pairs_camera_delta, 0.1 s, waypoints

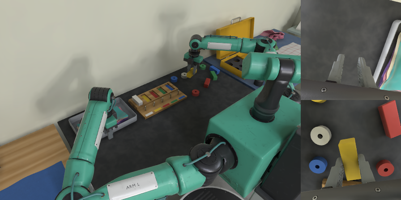R 267 -185 1443, 0 76 65, 80 39 -45, 27. L -181 145 952, 0 75 66, -60 -53 60, 26. Base. Camera 1748, 0 -76 -65

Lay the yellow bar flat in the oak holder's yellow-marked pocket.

R: position x=-13 y=+5 z=-16 rotation rx=+0.0 ry=-3.6 rz=-3.2 grip=-6 | L: position x=+0 y=+0 z=+0 rotation rx=+0.1 ry=+0.0 rz=+0.1 | base forward=+0 left=+0 turn_left=+0.0
